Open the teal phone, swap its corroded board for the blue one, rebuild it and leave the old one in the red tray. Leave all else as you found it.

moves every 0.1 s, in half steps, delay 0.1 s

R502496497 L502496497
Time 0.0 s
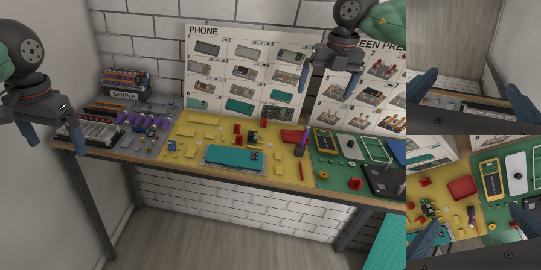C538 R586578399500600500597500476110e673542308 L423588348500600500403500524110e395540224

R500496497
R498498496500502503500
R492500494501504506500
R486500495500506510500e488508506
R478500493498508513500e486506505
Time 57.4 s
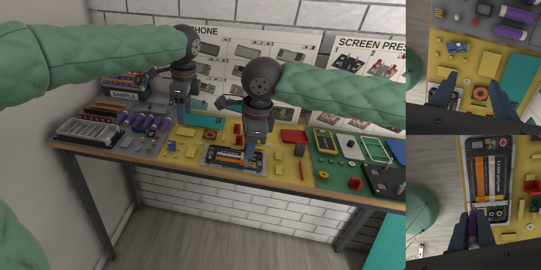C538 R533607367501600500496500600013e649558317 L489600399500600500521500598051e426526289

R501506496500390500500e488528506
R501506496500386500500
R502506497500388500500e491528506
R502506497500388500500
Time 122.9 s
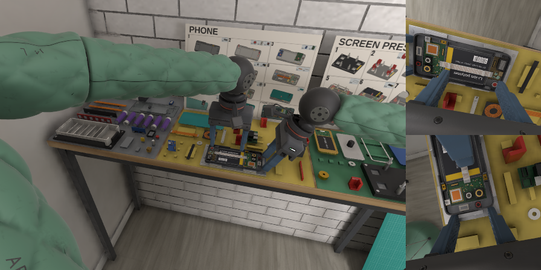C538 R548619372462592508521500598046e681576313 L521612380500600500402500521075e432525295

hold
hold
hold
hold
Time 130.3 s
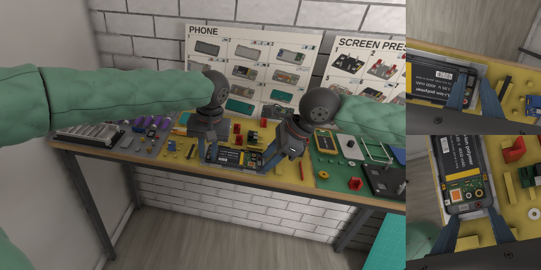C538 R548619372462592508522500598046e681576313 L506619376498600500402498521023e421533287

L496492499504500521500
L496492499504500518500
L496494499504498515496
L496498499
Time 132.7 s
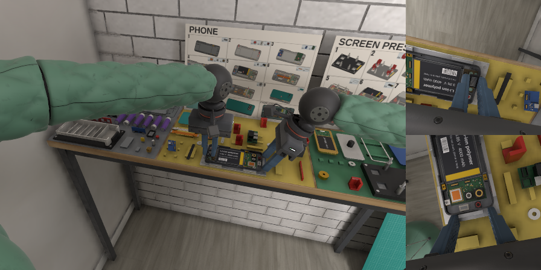C538 R548619372462592508521500598046e681576313 L507615376500600500402500521014e421532287

L508470516
L523470540e545480544
L534482564
L544490578
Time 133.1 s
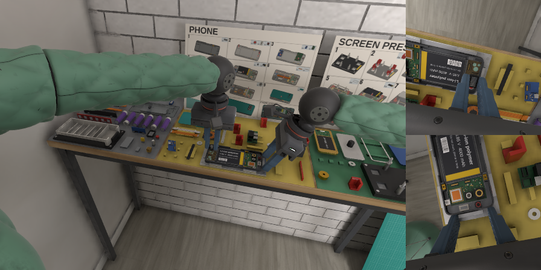C538 R548619372462592508521500598046e681576313 L510611380500600500402500521014e425529289

L547494583
L548498586
L546498585
L546498585
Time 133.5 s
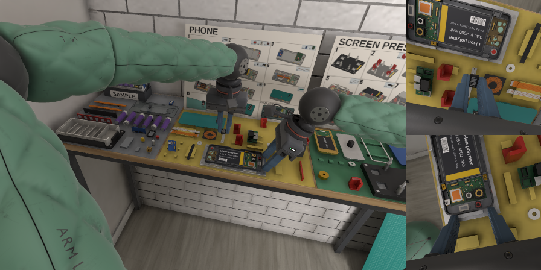C538 R548619372462592508521500598046e681576313 L520610398500600499402500521014e441525303

L546500585
L539514575
L529528557
L514534531
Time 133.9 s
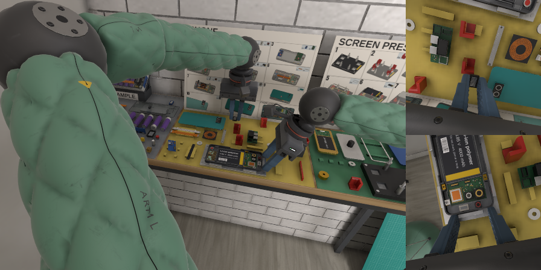C538 R548619372462592508521500598046e681576313 L530611416500600499402500521014e457525316

L504534511
L496522499
L496510499
L496502499
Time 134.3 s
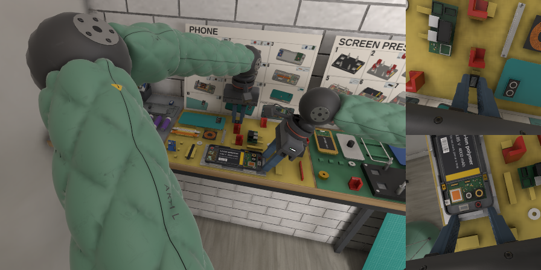C538 R548619372462592508521500598046e681576313 L533618421500600500402500521014e461528320

L497502498500500500510
L497500498500500500508
L498500499
hold
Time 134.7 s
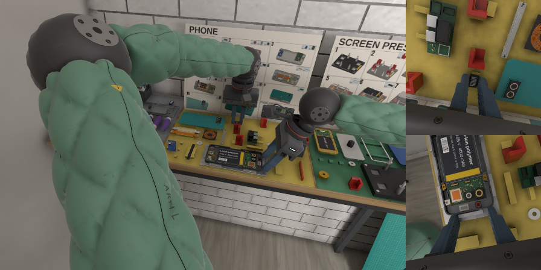C538 R548619372462592508521500598046e681576313 L533619421500600500402500521024e461528320

hold
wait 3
L496498499
hold
hold
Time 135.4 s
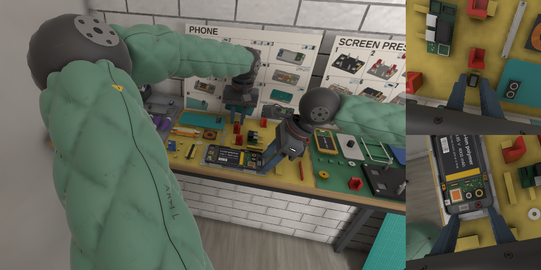C538 R548619372462592508521500598046e681576313 L533619421500600500402500521022e461529320

L497498498
hold
L497494498
L497478498500502500500
L495460494500508500500
L485456474501528498500
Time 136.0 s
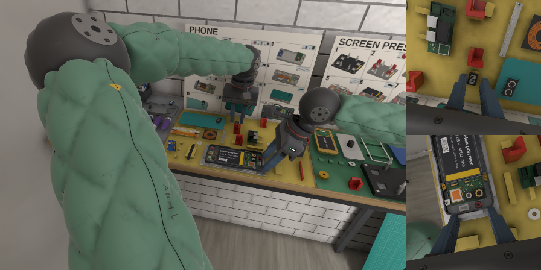C538 R548619372462592508521500598046e681576313 L532615420500600500403500524022e461527319

L472462451501550498496
L458478436500568500500
L454490428500580500500
L455498423500582500496e433536466
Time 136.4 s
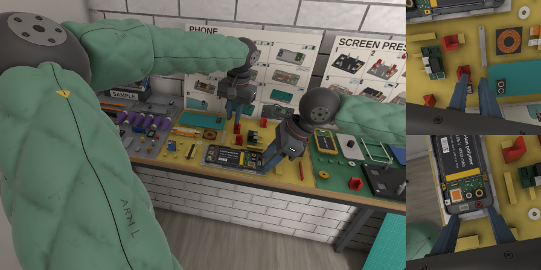C538 R548619372462592508521500598046e681576313 L525610408500600501425500566018e446528310

L455498423499580502500e435538466
L454500422499582502500
L457498425498582499500
L457500425498580499500
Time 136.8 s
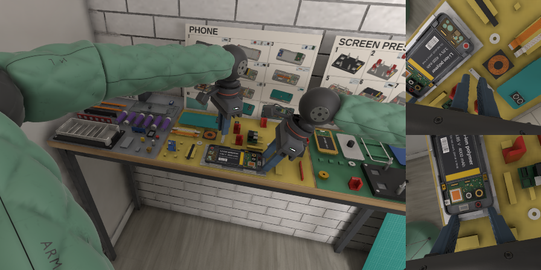C538 R548619372462592508521500598046e681576313 L517610394500600501469499595014e433534302

L460502430499576502500
L470514447499558502500
L481522468500534500500
L490518483500516500500
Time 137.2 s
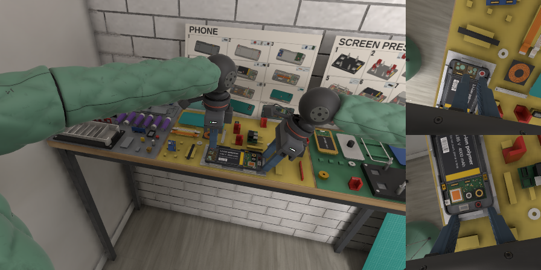C538 R548619372462592508521500598046e681576313 L510612381500600500517500599014e421541292

L496504495500506500500
hold
hold
hold
hold
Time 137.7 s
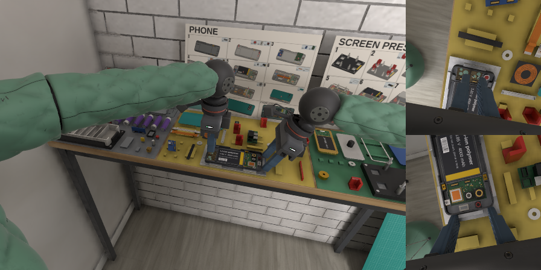C538 R548619372462592508521500598046e681576313 L509614380500600500521500598014e419543291

hold
L501498498
hold
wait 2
L497512498
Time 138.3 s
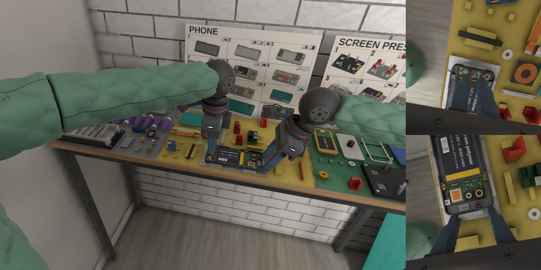C538 R548619372462592508521500598046e681576313 L509614380500600500521500598014e419543291

L498522496
L500524497e510508517
L498516499e510508517
L498508499e511504516
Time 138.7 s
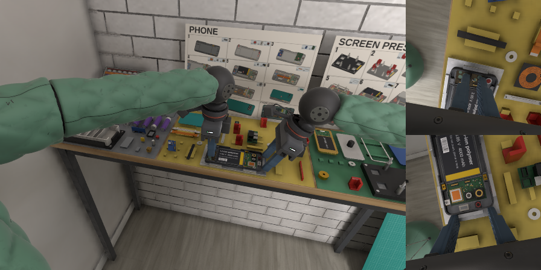C538 R548619372462592508521500598046e681576313 L510618380500600500521500598014e419544292

Le512498514
L498500499500500500486
hold
hold
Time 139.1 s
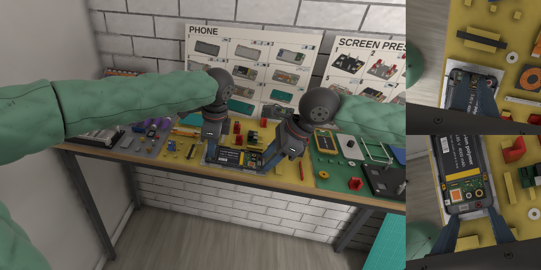C538 R548619372462592508521500598046e681576313 L509619380500600500521500598014e419545292

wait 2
L498498499
L498496499
L498492499
L498488499
L500484497
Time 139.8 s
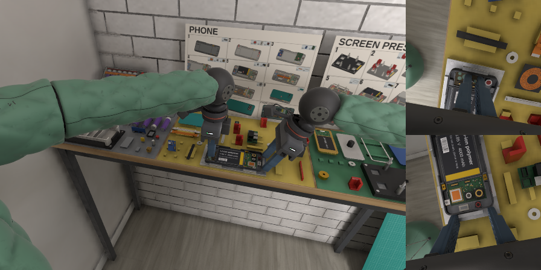C538 R548619372462592508521500598046e681576313 L509618380500600500521500598008e419544292

L500486497
hold
hold
hold
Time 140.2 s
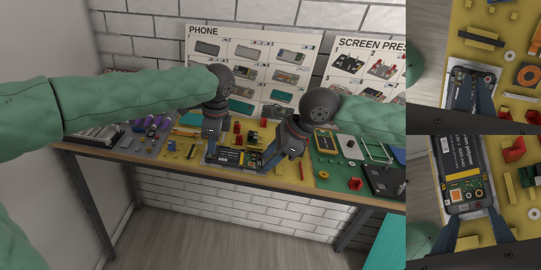C538 R548619372462592508521500598046e681576313 L510616380500600500521500598008e419544292

R481500495 L504482505500490500500
R490496493 L511470518500480500500
R500494493 L530472543500474500500
R508492493e514510495 L548482566500470500500e574468568
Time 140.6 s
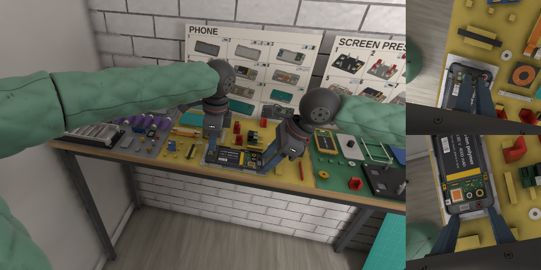C538 R548619372461592509521500598046e683577312 L510613383500600500511500599008e424539295

R510484493500500500500 L561490579500466500500e588470579
R512472494499500492500 L564494584502464501500e594478581
R513458492496500482500 L566494578502464501500
R521448486495500476494 L571496572503464500500
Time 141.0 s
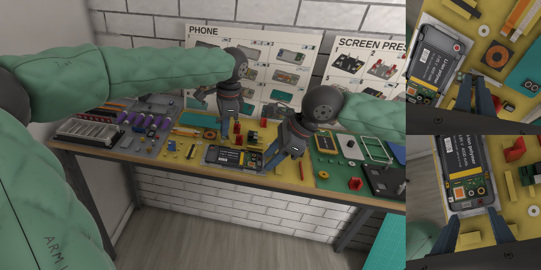C538 R549617371463593508521500598046e683573312 L521612398500600499489501599008e437534306

R537446471495500474500 L584494561503462500500
R557454461495502474500 L593496543503460500500
R569460452495500476500e519454485 L601496519500462500500
R570464448496500479500e530458480 L603496500500466500500
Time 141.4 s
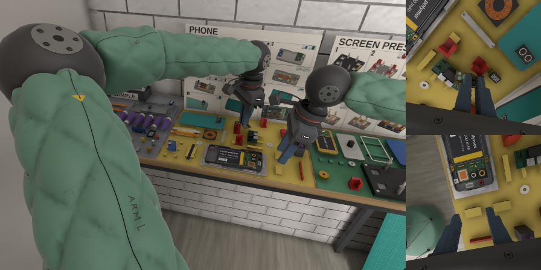C538 R559606365483598504522500598040e684558309 L542612412500600500459500591008e462528320

R567468448495500481500e529468482 L605496484501468498500
R562472452495500481500e522474484 L602496475501470498500
R549476462496500485500 L599496472500472500500e571498532
R533484473498500489500 L593496473500474500500e556522535
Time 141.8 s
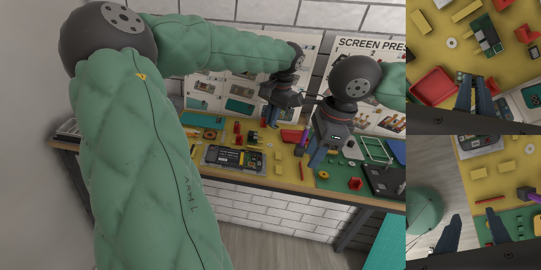C538 R571600356495600501522500598040e690551305 L561612410500600500441500580008e472524324

R515492486 L571500479500476500500e533544535
L545506487500480500500e519548532
R501498498498500499500 L522502491500488500500e513534522
L509498494
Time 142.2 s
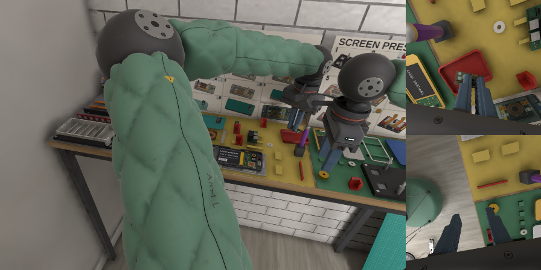C538 R575599352500600501522500598040e691548303 L577612406500600500427500569008e479528329

L504494495501500498500
hold
hold
hold
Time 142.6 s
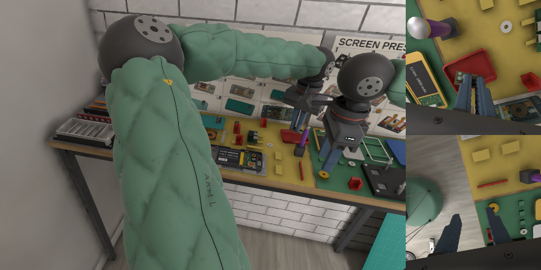C538 R576599352500600500522500598040e692548303 L578612405500600500426500567008e479529329

hold
hold
L502496497
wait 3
L500514497
L498532496
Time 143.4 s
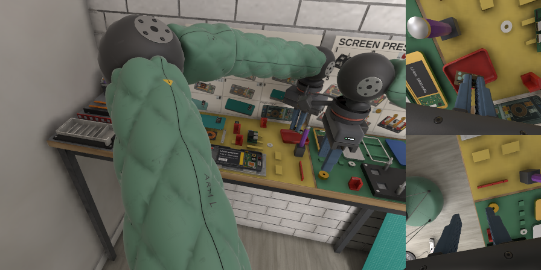C538 R575599352500600500522500598040e692548303 L578613405500600500426500567008e479529329

L498536496
L498526496500500500510
L501512496500500500505
hold
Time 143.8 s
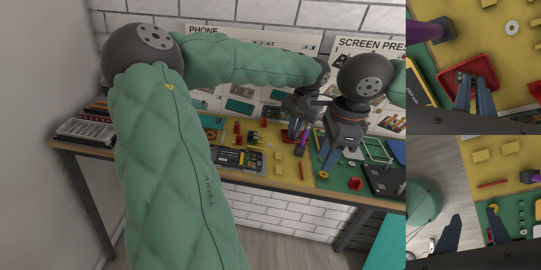C538 R575599353500600500522500598040e691548303 L577620405500600500426500567017e479532330

hold
hold
hold
L496480499500504500500
L486464502500508500500
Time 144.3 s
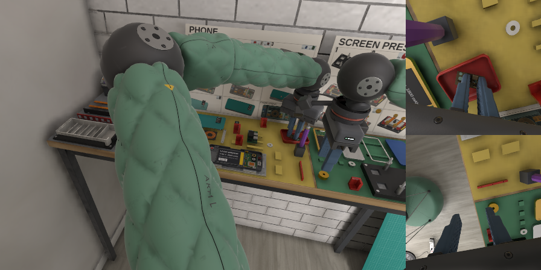C538 R575599352500600500522500598040e692548303 L577620405500600500426500568013e479532330

L460456507500514500500
L432460511500520500500
R500496497 L412474514500524500500e448524489
L400488517502524501500e444532488
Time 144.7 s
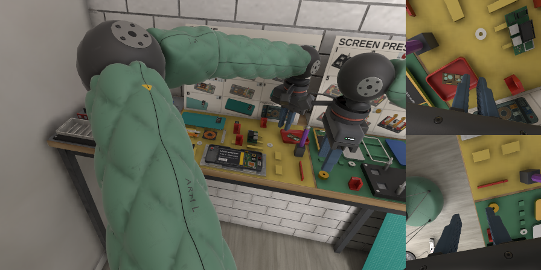C538 R575599352500600500522500598040e691548303 L566612407501600500435501576013e472531327

L400498517502522501500e448532489
L400496517499522502500e450532487
L400496509499522502500
L396498504500522500500
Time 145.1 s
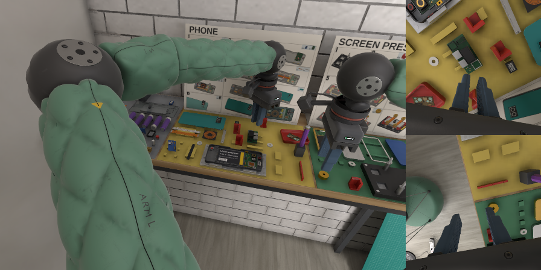C538 R575599353500600500522500598040e692548303 L541612411500600500451501587013e454537320

L396496494502522501500e456500469
L397496487502522501500e455496466
L399492478500520500500e445512463
L402496471499520502500e441528462
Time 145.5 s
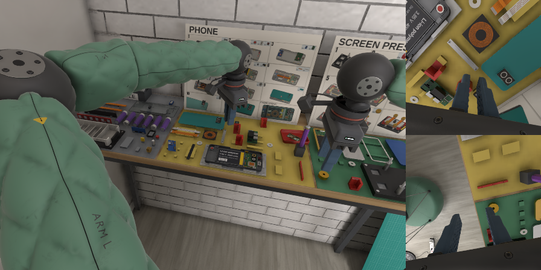C538 R575599352500600500522500598040e692548303 L522611410501600500464500593013e444536313

L401498462499520502500
L405496456500518500500
L405496450500518500500
L409496448502518501500
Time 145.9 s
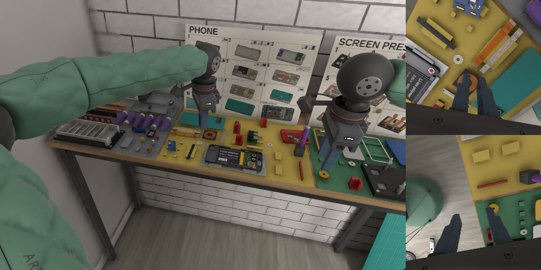C538 R575599352500600500522500598040e692548303 L500612402501600500478500598013e428542301

L413496452499518502500
L419498454499518502500
L443508466499516502500
L464516478500512500500
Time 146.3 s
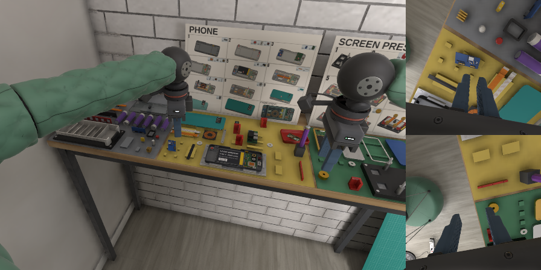C538 R575599352500600500522500598040e692548303 L481613392500600500493500600013e412551285

L486512489
Le504508511
hold
L501496498
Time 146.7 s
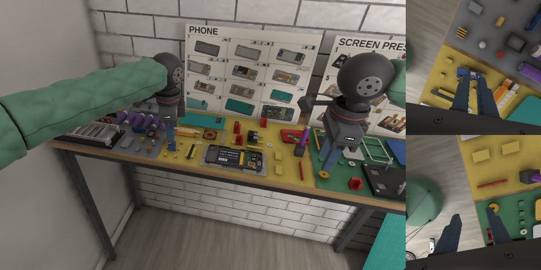C538 R576599353500600500522500598040e692548303 L479615391501600500495500600013e410554284

L501496498500500503500
L502496497502500507500
L502498497505498514500
L504500495509494522500
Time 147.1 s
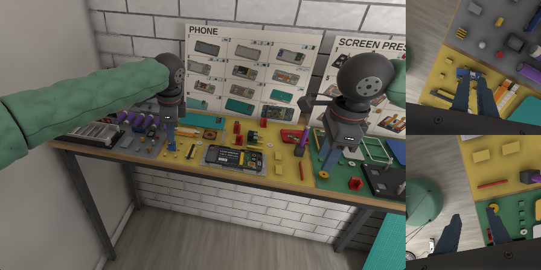C538 R575599352500600500522500598040e692548303 L478615391497600501495499600013e411553284

L505500496511492528500
L505500496510494533500
L502502497510494533500
L501510496507494523500e522488527
